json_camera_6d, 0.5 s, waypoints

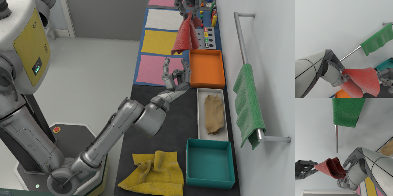R 96 -122 926, -7 -97 23, 93 2 37, 25, tips 14 22 134, 16 79 135, 7 47 80, -11 43 72. L 137 -268 882, 14 64 75, -99 2 16, 0, tips 17 -39 134, 18 -59 135, 7 -48 68, -11 -47 61. Base. Camera 1036, 0 -64 -77
{"right": {"position": [0.096, -0.122, 0.926], "rotation": [0.365, -0.238, -0.900, 0.928, 0.021, 0.371], "gripper": 0.025, "thumb": [0.014, 0.022, 0.134], "index": [0.016, 0.079, 0.135], "middle": [0.007, 0.047, 0.080], "ring": [-0.011, 0.043, 0.072]}, "left": {"position": [0.137, -0.268, 0.882], "rotation": [-0.088, 0.764, -0.639, -0.987, 0.021, 0.162], "gripper": 0.000, "thumb": [0.017, -0.039, 0.134], "index": [0.018, -0.059, 0.135], "middle": [0.007, -0.048, 0.068], "ring": [-0.011, -0.047, 0.061]}, "base": [0.000, 0.000, 0.000]}

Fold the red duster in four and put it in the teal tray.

{"right": {"position": [0.096, -0.138, 0.928], "rotation": [0.365, -0.238, -0.900, 0.929, 0.022, 0.370], "gripper": 0.025, "thumb": [0.014, 0.022, 0.134], "index": [0.016, 0.079, 0.135], "middle": [0.007, 0.047, 0.081], "ring": [-0.011, 0.043, 0.071]}, "left": {"position": [0.137, -0.268, 0.882], "rotation": [-0.089, 0.764, -0.639, -0.987, 0.021, 0.162], "gripper": 0.000, "thumb": [0.019, -0.056, 0.128], "index": [0.020, -0.043, 0.128], "middle": [0.007, -0.048, 0.068], "ring": [-0.011, -0.047, 0.061]}, "base": [0.000, 0.000, 0.000]}
